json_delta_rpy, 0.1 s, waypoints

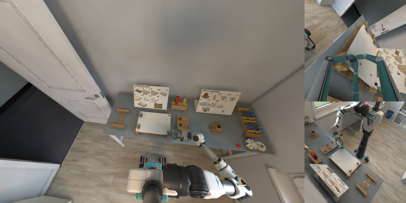R 397 -150 927, 27 83 -48, 90 -4 43, 8, tips 0 -10 199, 6 4 197, -11 9 199. Base. Camera 46 -6 1983, 57 4 -82, 6 -100 -1

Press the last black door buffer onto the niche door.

{"arm": {"position": {"x": 0.5, "y": -3.7, "z": -1.4}, "rotation": {"roll": 0.1, "pitch": 0.4, "yaw": -0.4}, "grip": 0.00, "thumb": {"thumb_x": 0.0, "thumb_y": 4.4, "thumb_z": -1.4}, "index": {"index_x": -0.2, "index_y": -0.2, "index_z": -0.1}, "middle": {"middle_x": 4.3, "middle_y": -7.0, "middle_z": -2.2}}, "base": {"forward": 0.0, "left": -0.2, "turn_left": 0.0}}
